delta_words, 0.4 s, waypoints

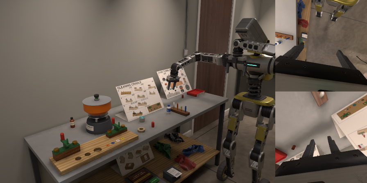R 288 605 1914, -15 98 13, -91 -9 -41, 43. L 694 381 1539, 0 100 0, 65 0 -76, 110. Base. Camera 773, -1 31 95, 100 3 0

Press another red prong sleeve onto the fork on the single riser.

R left 77 down 53 away 105 tipaway 16 ccw 18 tipleft 9 L right 0
